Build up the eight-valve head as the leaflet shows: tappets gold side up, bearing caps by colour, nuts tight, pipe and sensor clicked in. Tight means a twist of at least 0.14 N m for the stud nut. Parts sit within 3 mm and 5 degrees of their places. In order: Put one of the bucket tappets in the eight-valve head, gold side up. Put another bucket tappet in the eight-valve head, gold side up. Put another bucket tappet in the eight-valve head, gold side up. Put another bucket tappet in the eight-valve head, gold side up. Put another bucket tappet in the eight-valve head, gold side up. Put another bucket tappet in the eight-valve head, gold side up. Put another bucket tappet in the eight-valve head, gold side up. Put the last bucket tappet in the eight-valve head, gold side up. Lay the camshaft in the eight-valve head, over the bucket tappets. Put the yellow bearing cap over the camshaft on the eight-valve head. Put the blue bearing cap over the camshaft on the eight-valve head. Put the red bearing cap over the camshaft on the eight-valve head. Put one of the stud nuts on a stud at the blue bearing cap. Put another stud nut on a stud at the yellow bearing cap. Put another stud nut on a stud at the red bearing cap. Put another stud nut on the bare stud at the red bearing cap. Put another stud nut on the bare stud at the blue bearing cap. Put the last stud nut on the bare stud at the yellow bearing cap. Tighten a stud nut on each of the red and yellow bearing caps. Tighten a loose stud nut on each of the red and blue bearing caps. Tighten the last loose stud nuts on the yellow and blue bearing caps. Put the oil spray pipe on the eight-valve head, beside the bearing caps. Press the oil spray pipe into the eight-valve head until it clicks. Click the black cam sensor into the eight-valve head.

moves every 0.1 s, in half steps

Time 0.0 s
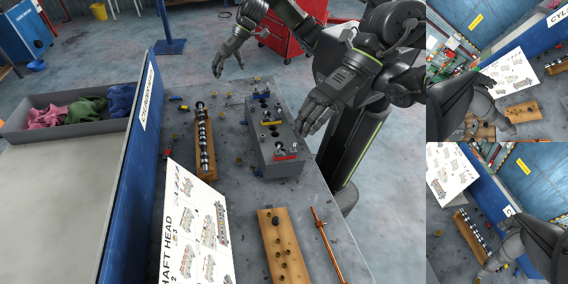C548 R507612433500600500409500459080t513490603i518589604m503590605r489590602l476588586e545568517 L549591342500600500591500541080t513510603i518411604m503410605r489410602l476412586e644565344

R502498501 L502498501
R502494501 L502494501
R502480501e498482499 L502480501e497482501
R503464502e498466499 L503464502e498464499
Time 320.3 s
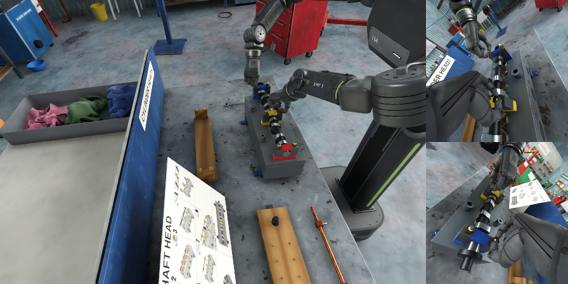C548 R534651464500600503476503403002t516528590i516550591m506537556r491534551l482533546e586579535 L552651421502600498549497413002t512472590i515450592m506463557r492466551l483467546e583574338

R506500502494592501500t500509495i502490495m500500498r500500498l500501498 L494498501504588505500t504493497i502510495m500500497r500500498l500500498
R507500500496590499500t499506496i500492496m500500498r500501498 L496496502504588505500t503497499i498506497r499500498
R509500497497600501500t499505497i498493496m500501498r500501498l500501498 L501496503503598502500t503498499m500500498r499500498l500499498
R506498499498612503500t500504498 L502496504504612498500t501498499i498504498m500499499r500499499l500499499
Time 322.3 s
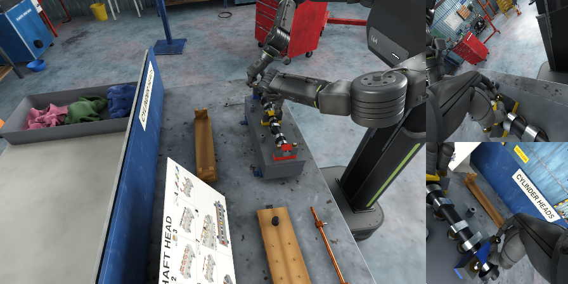C548 R535652465502600502409502458008t515524590i515552592m506537553r492536547l482535543e588581537 L551652421500600498465498406008t516476591i516449592m506462554r492464548l482465543e580583344

R499494497496384502500t499498500e494452498 L504496498504384501500e511412469
R493490500494408506500e484456487 L503494499506406502500i499497500m500501503r500500501l500501503e503430492
R493492500495422504500t500501500i500501500m500499503r500499502l500500501e488492489 L504494498504420501500t499500500m500501505r500503503e492396523
R494496498498426503500m500500505r500498505l501498504e492530490 L510498499504424498500m500501506r500502505l500502505e501462503
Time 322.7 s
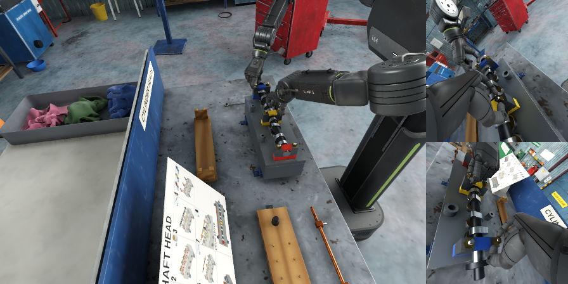C548 R535652465501600501444501417011t514522590i514555592m506537553r492536547l482535543e587574537 L551652421499600498518498402011t516478591i515445592m506463556r492464548l482465544e582570340

R499496494499410502500m500500505r500500504l500499503e489562483 L510498499502412497500m500500505r500501503l500500503e514542471
R503496495497390501500t500501500i500499500m499500507r500499507l501498506 L506498499503390499500t500498500i500501500m500500504r500500505l501501504e525612459
R507496493496370499500t500505500i501495500 L496496495502368504500t500495500i501505500e516614484
R506496492496358499500 L491492492503354507500
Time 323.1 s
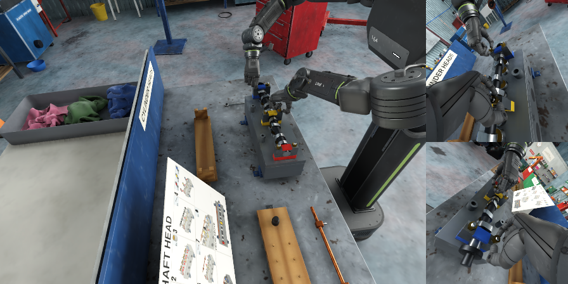C548 R534652465500600502501502400008t514524590i515554592m505537561r492534555l482533549e584583533 L553652421503600498570497429008t515476591i515446592m506463562r492466555l482467550e584580337

R506496492496378499500i500496500m500500501r500500501l500500501 L492492494503376507500t500496500i500504500
R505496496496416499500t500502500i500501499 L497494498503414507500i499500500
R506496499497460501500t500498500i500498499 L501496498501458506500t500502499i500502499e492516519
R504496498500492500500t501510494i502487493m500500498r500500498l500500498 L503496499501490503500t501490493i502512493m500500498r500500499l500500499
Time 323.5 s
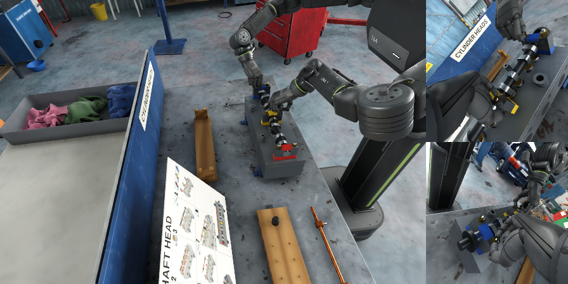C548 R535651464500600499553499415005t515527591i515552591m505537562r492534556l482533550e578587524 L551651420500600501597500476005t515474591i515449592m506463562r492466555l482467550e583589341

R503498499502536501500t503520487i505479486m500500497r500500497e511494519 L503498499499536502500t503480487i505520486m500500497r500500497l500500498
R500500500502584501500t504523484i506478483l501500498 L502500501498584499500t503477485i505521484
R501498503502618501500t503521487i505480486m500500497r500500498l501501498e550476569 L502500501498618499500t503479487i505519486m500500497l501500498e511434466
R501500503500634500500t502520488i504481487r500500498 L503500502500634500500t502480488i504519487r500500498l501500498
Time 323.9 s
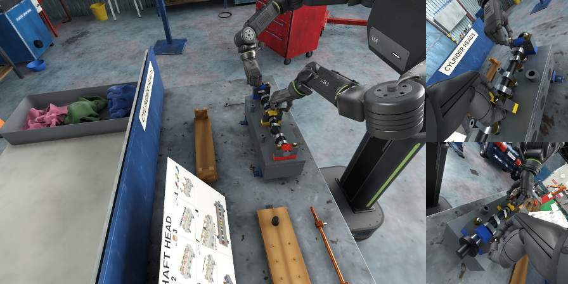C548 R534651464499600501521501402002t516528590i515549591m505537559r492534553l483533548e582585530 L551651421501600499583499445003t515472590i515451591m506463559r492466553l482467548e584583337

R501500503497628501500t501517490i504483490m500500497r500500498l500500498 L503500502502628501500t502483490i504517489m500500497r500500498
R502500504494610501500t501513492i503486492r500500498l500500498e529460536 L500500500503608502500t502486492i503515491r500500498l500500498e481410533
R503500502494594501500t500510495i502489495m500500497r500500498 L494498501502590504500t503490495i503513493m500500497r500500498l500500498e489474519
R504500501496584499500t499506497i502492496r500500498l500500498e513486513 L494498501502580504500t503493497i502510495r500500498e501544498
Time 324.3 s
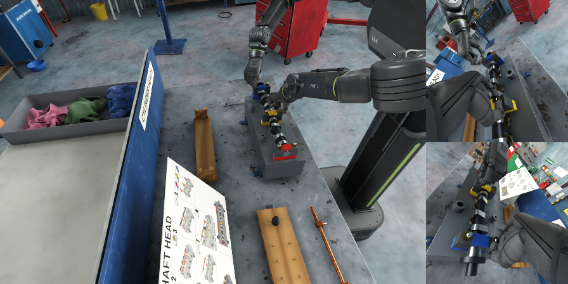C548 R534651464499600502457501410002t516528590i515549591m505537556r492534550l482533545e588578537 L552652421501600499532498405002t514472590i515450591m506463556r492466550l483467546e582570340

R506500499498590499500t498504498i501494497m500500498r500500498 L496498502503588502500t502495497i502508496m500500498r500500498l500500498
R506500499498602499500t499502499i500495498m500501498l500501498 L499498502503604499500t499495498i501506497m500500498r499499498
R504498501499618502500r500501499l500501499 L503498502504620498500t499496498i501505498m500499498l500499499
R502498501499634504500t501503499i500493497 L505498503504634498500t499495498i501506497e471552577
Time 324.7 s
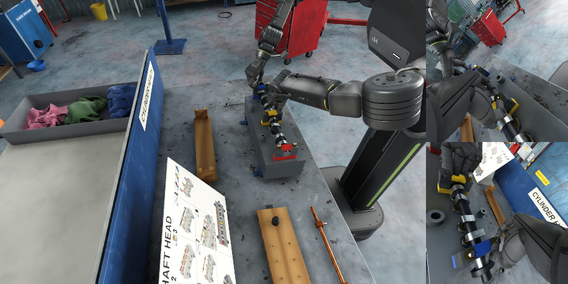C548 R535652465502600501417503444003t514528590i516551592m505537553r492534548l482534543e589581538 L551652421499600498480498402003t516473590i515451591m506463553r492466548l482467544e582582341

R501496503498630506500t501502499i500495498 L506496502505628496500t499497499i500504498
R501496503500598507500t500501500i500499500m500500501r500499500 L506496502504598498500t500499500i500501500m500501501l500501500e474514574
R502496501498542506500t500499500i501501500 L504496501504542498500t500501500i500499500
R501498498501466503500t499499500i500502500 L502498501501468498500t500502500e505490482
